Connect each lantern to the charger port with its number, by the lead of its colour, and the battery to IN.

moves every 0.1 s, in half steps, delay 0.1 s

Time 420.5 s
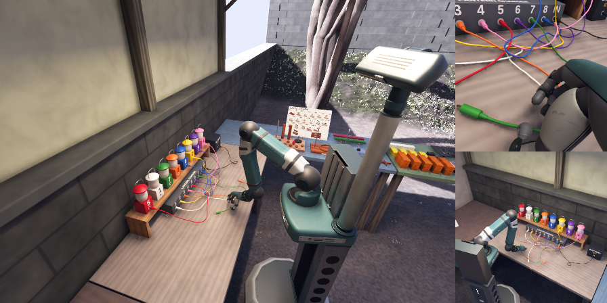C530 R501738493453586483465500594018t517524606i517570608m506544574e525608487

R469490488
R486496495500496500500
R497498498
hold
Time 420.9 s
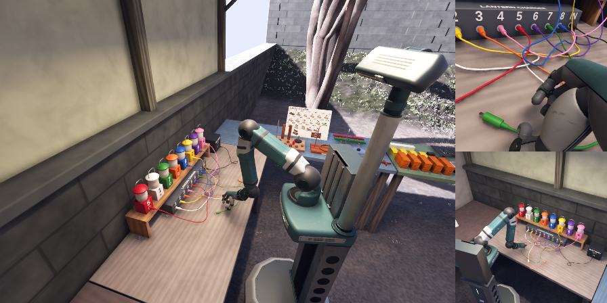C530 R497737492454587481461500592018t517524606i517570608m506544574e524606484

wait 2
R491506496500498500500t501505500i501495500
R483514490500496500500t500502499i500498499m500500499
R472524484500492500500t500504500i500496500m500499500
R462530480500490500500t500500499i500499499
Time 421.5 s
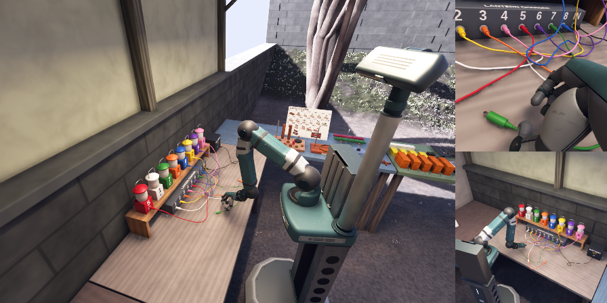C530 R494739490454587480459500591014t517527606i517567607m506544574e522609482

R466536483500492500500t500503499i501496499m500500498
R475534487500494500500t500499500i500499500m500501500
R486528492t500501500i500497500m500500499
R495520496t500499501i500500501m500500501
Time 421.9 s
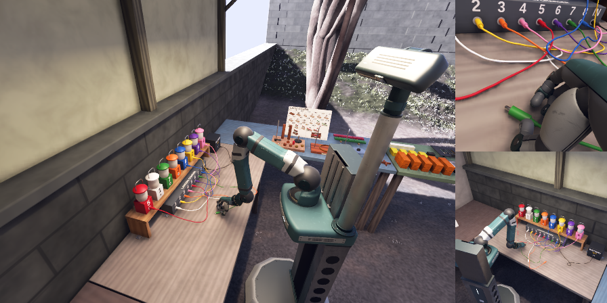C530 R488746487456587477454500589011t517528606i518565607m506544573e517616480

R498512499t500503499i500497499m500500499
R500506500500500500500t500501500i500501501m500500501
hold
Rt500500501
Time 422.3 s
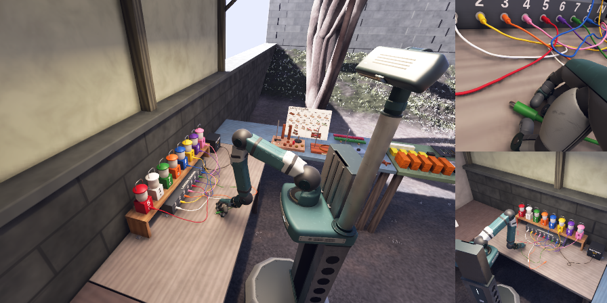C530 R488748487456587477454500589009t518529605i518564607m506543573e517617480

Rt499500502i499502502
hold
Ri499503502
Rt499504501i500497501
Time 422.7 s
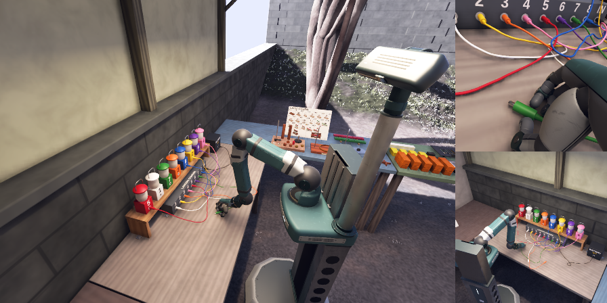C530 R488748487456587477454500589009t518530606i518564607m506543574e517617480

Ri500496501
Rt500504500
Rt500503500i501495500
Ri500495500
